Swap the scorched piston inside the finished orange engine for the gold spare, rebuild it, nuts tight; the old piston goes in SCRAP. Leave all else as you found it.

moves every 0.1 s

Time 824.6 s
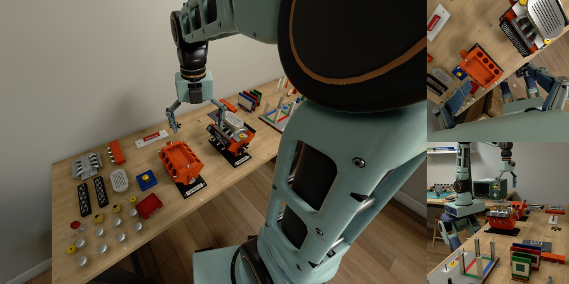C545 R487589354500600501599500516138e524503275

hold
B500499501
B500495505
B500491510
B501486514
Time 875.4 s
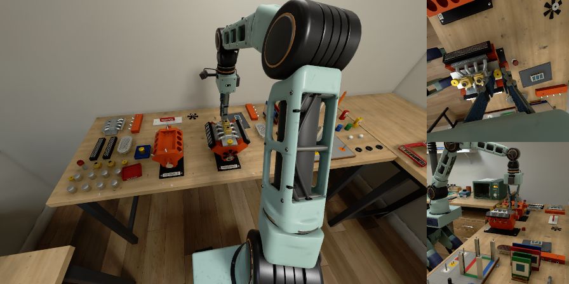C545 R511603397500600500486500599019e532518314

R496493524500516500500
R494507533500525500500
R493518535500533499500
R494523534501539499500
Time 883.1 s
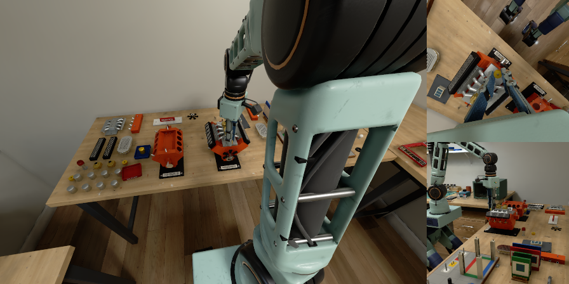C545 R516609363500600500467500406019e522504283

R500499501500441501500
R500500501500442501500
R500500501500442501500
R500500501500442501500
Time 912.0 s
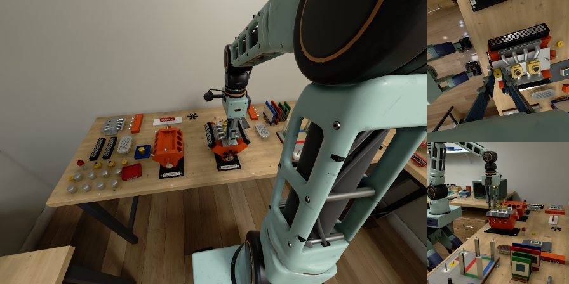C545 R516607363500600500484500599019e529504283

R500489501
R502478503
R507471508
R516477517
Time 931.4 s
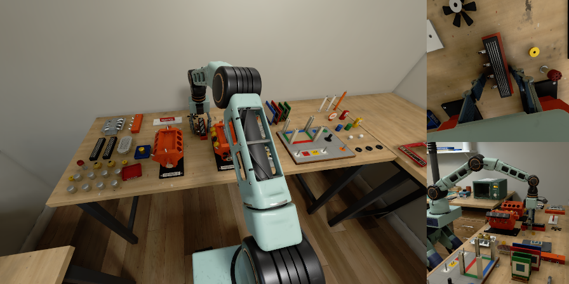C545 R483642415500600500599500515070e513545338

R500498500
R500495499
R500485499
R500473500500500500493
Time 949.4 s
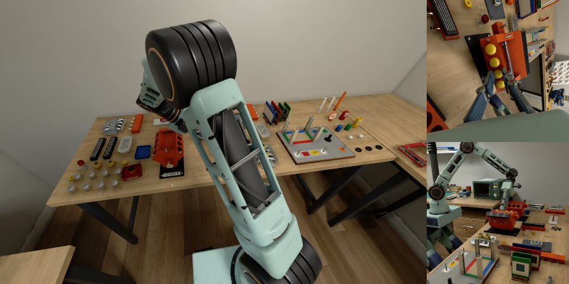C545 R498617373570571512570429511022e493521305

R502502500499501500511
R502502499
hold
hold
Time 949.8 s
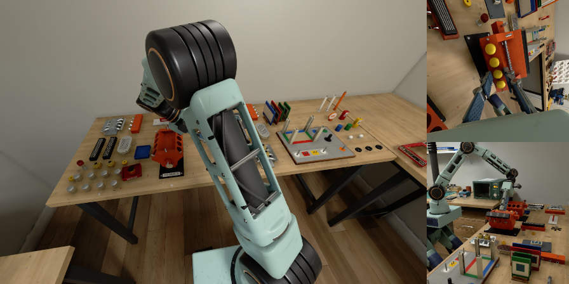C545 R498617373570571511570429511033e493521305

R499500500
R495495499
R489490501500500500508
R485486511500500502500
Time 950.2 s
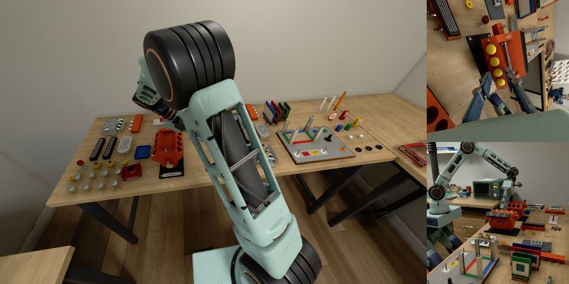C545 R495614373569571511570430511040e492521305

R484487523499500506513
R486491536498500513500
R488495545497500519508
R490500546497500522500
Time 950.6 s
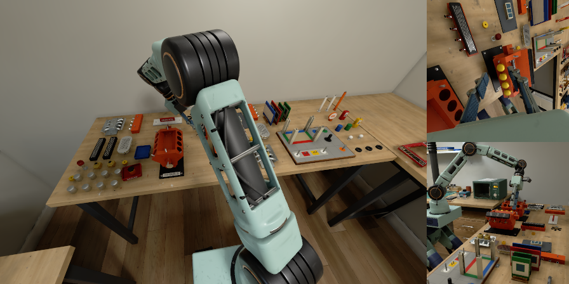C545 R489611390553585508584447513055e495525312

R490504545497500525508
R490509543497500526500
R491515541497500525509
R491526537497500523500
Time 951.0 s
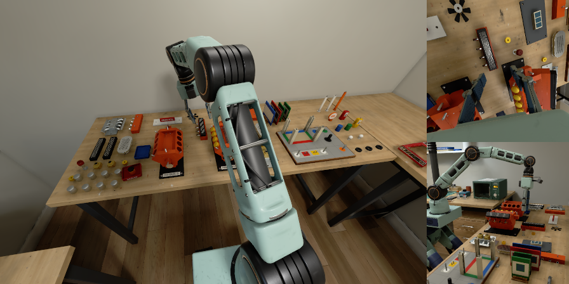C545 R484615408519598502597481515070e504532325

R492535531497500521500
R495537519499500515500
R498532509500500508500
R499520502
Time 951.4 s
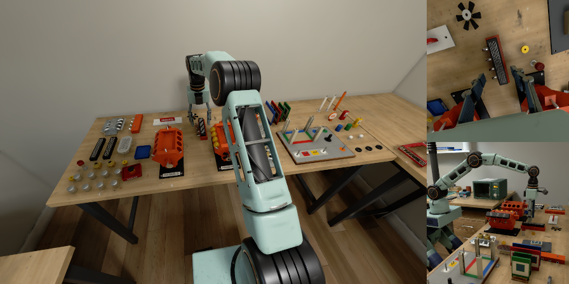C545 R483630415501600499599499515070e511541334

R499509500
R500502500501500501500
R500501500
hold
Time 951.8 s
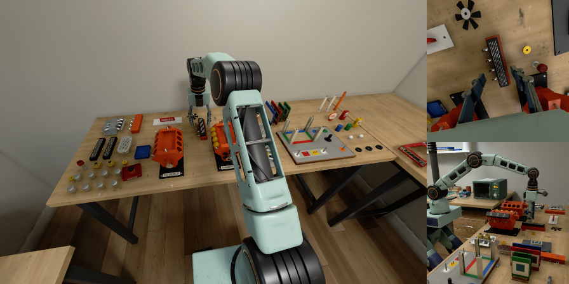C545 R483631415500600500599500516070e511541335

hold
R500503501
R501508501
R501516501
R500522500
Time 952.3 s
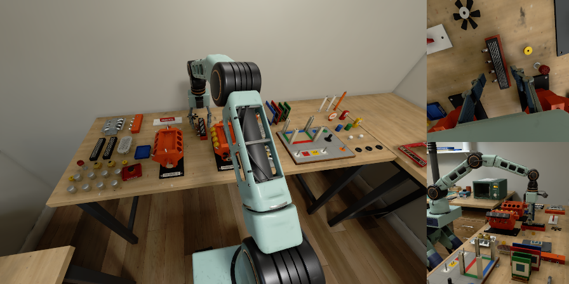C545 R483635416500600500599500516070e511542335

R500522500
R500516500
R500508500
hold
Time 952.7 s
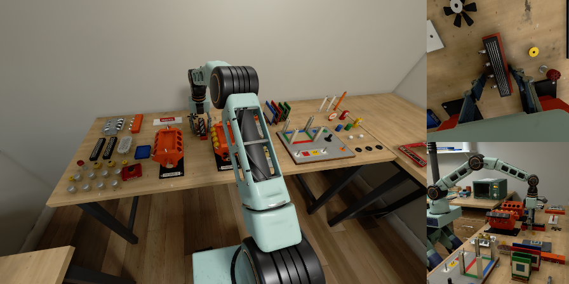C545 R483642415500600500599500516070e511545337

hold
R500500500500500500478
hold
hold
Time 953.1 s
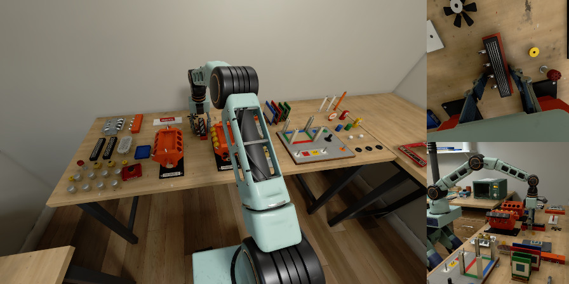C545 R483642416500600500599500516059e511545337

hold
hold
hold
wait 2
R500496500
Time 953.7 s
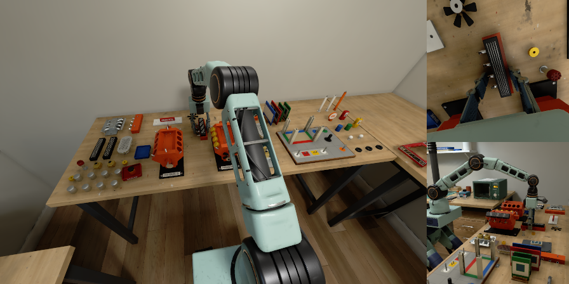C545 R483642416500600500599500516056e511545337

R500490500
R500475500500500498500
R501461500501500495500
R501450500502500490500
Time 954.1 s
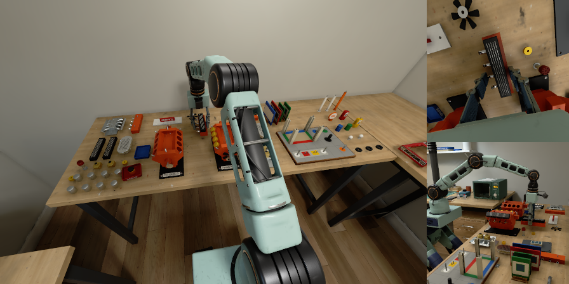C545 R483632415503600501599497516056e510542334

R501447498502500485500
R501450489503500481500
R503459478503500479500
R505473466503500478500
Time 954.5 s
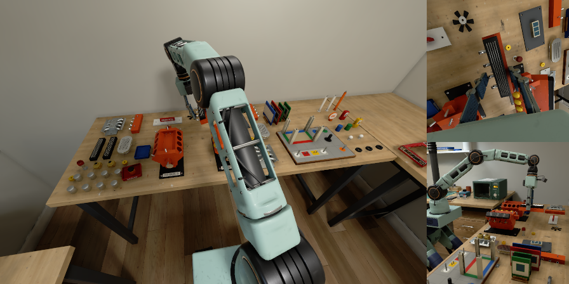C545 R484611410529596505595471515056e500537327

R506487458503500478500
R507498452503500478500
R507505450502500479500
R508509448502500481500
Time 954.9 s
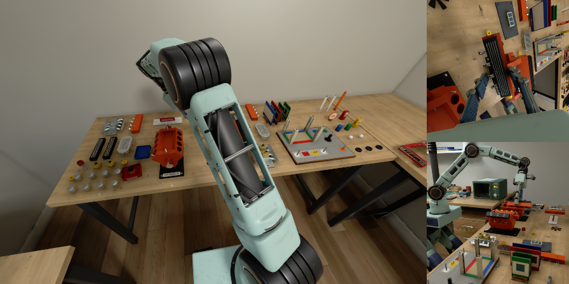C545 R487608391557581510580442513056e492527313

R508510449502500485500
R511512459501501490500
R512513473499501495500
R509511487
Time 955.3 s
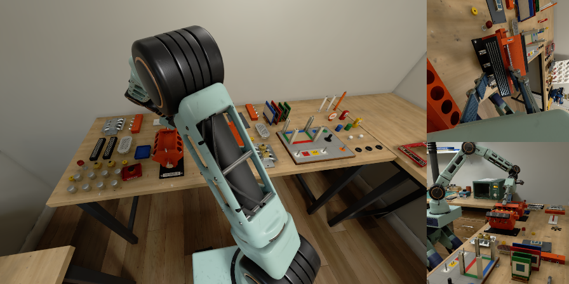C545 R491613373570571512570429511056e489523304

R505506495
hold
hold
hold
R500500500
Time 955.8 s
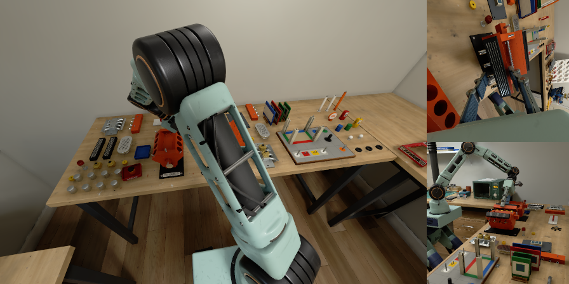C545 R492615372570571511570430511056e489522303

R502502500
R504504501
R505504501
R504504500
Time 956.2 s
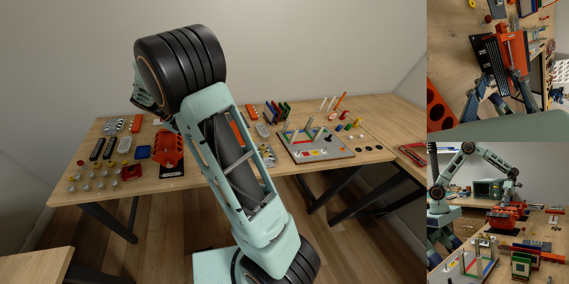C545 R494616373570571511570430511056e490523304

R504504500
R504503500
R504503500
R503503500
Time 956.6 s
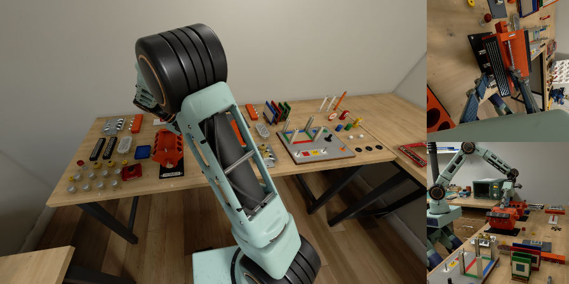C545 R496618373569571511570430511056e490522304

hold
R501501500
hold
hold
R500500500
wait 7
R500500500500500500514
hold
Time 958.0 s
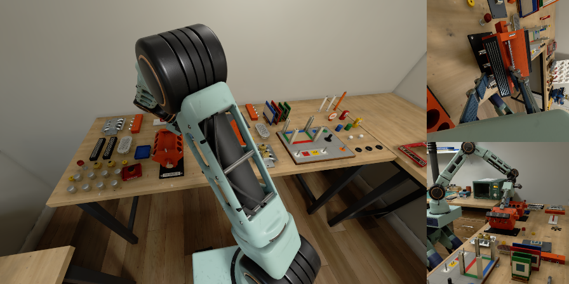C545 R496618373570571511570430511059e490523304

hold
hold
hold
R498498500
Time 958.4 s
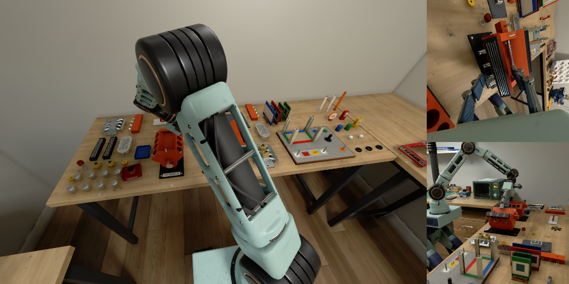C545 R496618373570571511570430511070e490523304

R494494499
R487487498
R482480497500500500503
R488472498499499500500
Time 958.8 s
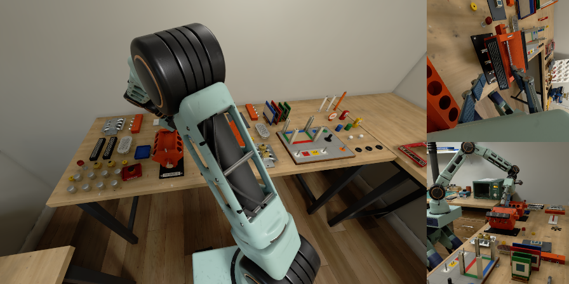C545 R490611372569571511570430512072e489522303

R500466499497497501505
R518465501493493504500
R532470501489489506500
R542480502486485508500
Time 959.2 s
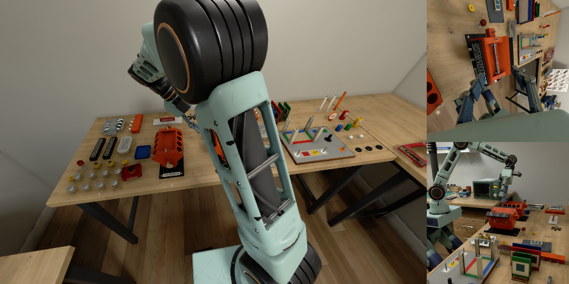C545 R499597372563577510572437529075e499515298

R545490502483481509504
R545498502483479510500
R543502503483477511503
R541504502484475512500
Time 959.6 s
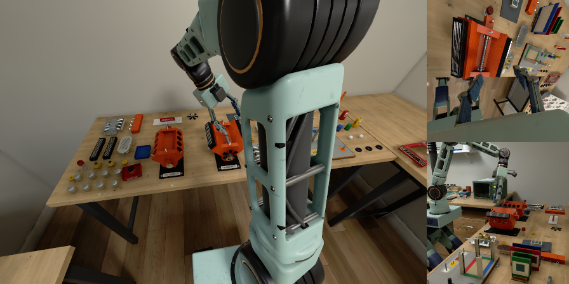C545 R519596373547588507564461566082e515508291

R540506502485474513500
R540508502487473513500
R540511502488473513505
R539513502490472512500
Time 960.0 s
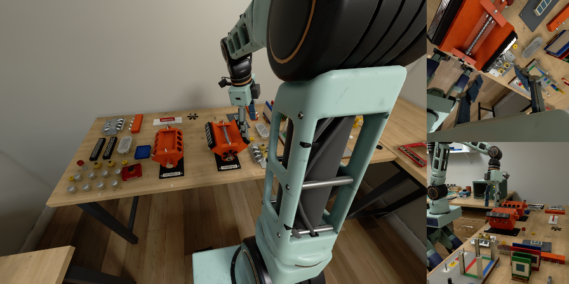C545 R537601374526596504536486592087e524506288

R538517503492472512500
R537524502493473512500
R536531502495475512504
R529539501497478511500
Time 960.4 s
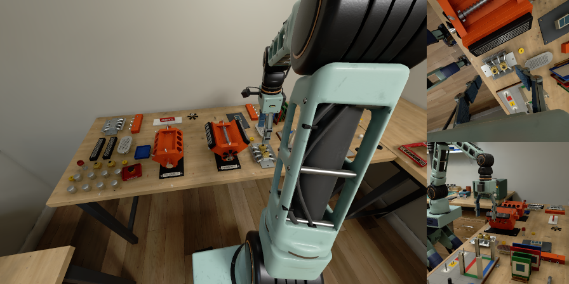C545 R553612375507600501499499600091e532508294

R522543501498482508500
R514540500499488505500
R506531500500495502500
R501519500
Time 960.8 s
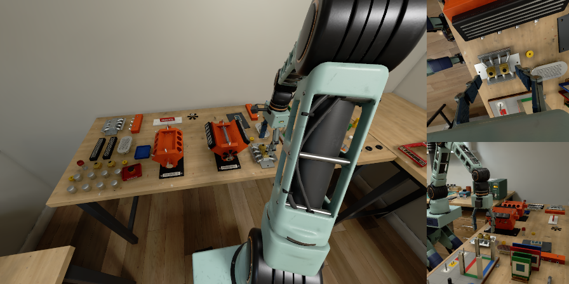C545 R558628376500600500485500599091e538512303

R500508500500499500500
R500502500
hold
hold
hold
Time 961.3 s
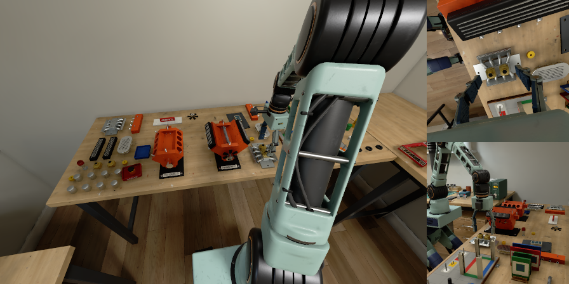C545 R558629376500600500484500599091e538513304

R500503499
R501508499
R501517500
R500523500
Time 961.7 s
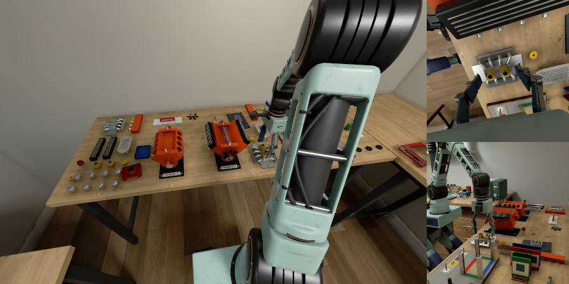C545 R558635376500600500484500599091e539514306

R500523500
R500517500
R500509500
hold
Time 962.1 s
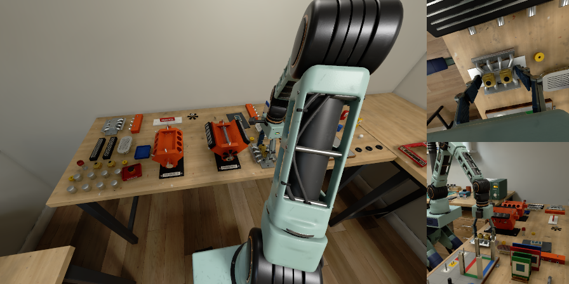C545 R558641375500600500484500599091e540516310

hold
R500499500500501500479
hold
hold
R500500500
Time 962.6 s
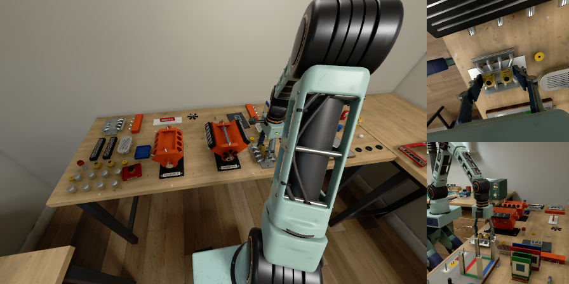C545 R558641375500600500485500599079e539516310

hold
hold
hold
hold
R500496500
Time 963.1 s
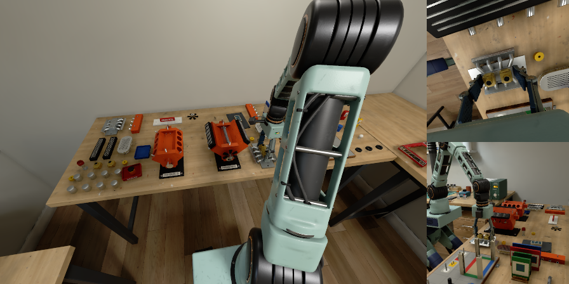C545 R558641375500600500485500599079e539516310

R500490500
R500474500
R500457501
R498442500
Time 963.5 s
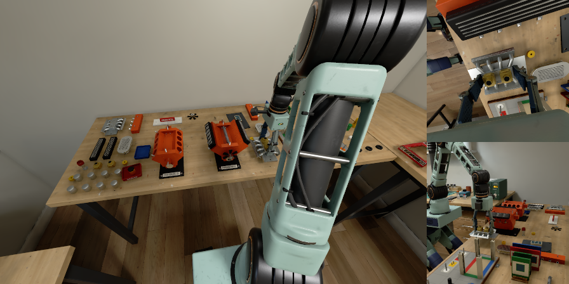C545 R558627375500600500485500599079e538513304

R493434501500499500500
R481435502
R467444504
R451462506
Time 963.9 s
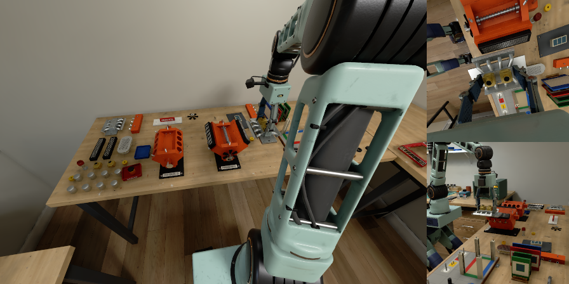C545 R547600377500600500484500599079e534507293

R439480507
R433497507
R436508506
R450514505
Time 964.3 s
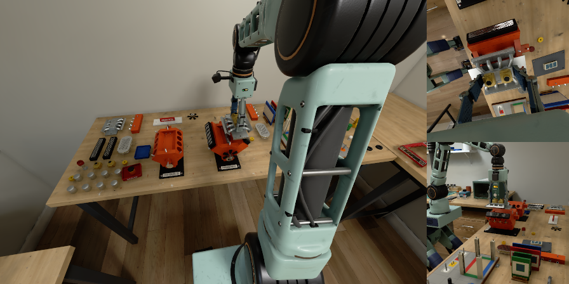C545 R520600379501600500484500599079e528507294

R466515504
R483511502
R495506501
R501502500500500500500
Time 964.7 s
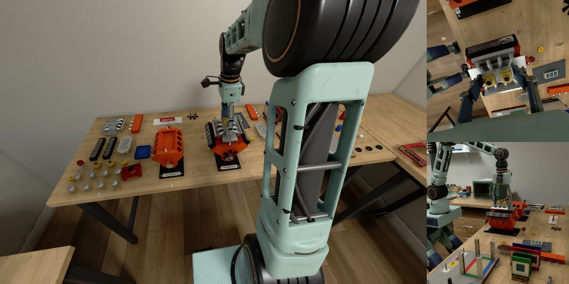C545 R513604380500600500484500599079e526509297

hold
hold
R500499499
hold
R500502500
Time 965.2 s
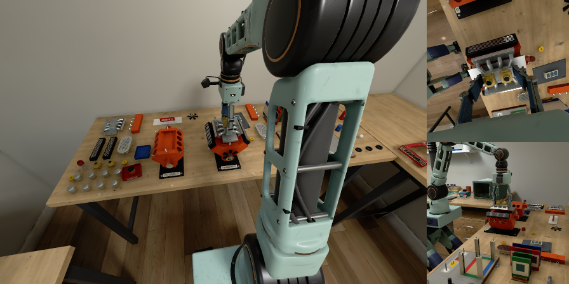C545 R513604380500600500484500599079e526509297

R500505500
R500506500
R500505500
R500505500
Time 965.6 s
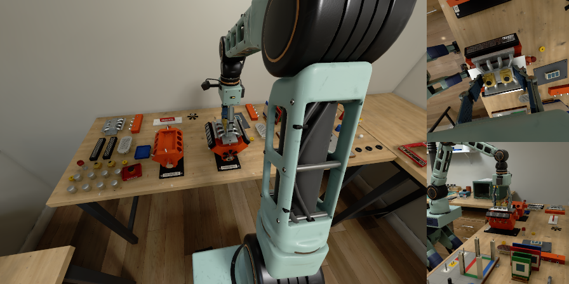C545 R513606380500600500484500599079e526509297

R500505500
R500505500
R500505500
R500505500
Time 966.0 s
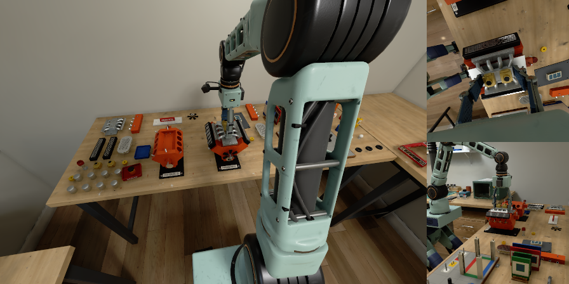C545 R513609380500600500484500599079e526509298

R500504500
R500503500
R500501500
hold
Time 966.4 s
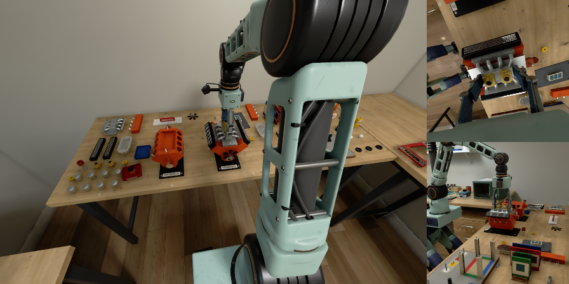C545 R513610380500600500484500599079e526509299

hold
R500501500500500500513
hold
hold
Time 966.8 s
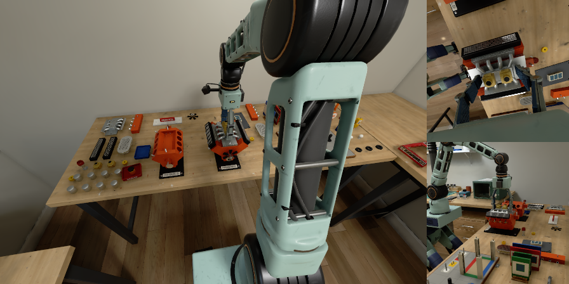C545 R513610380500600500484500599092e526509299

hold
R500498500
R500494500
R500488500
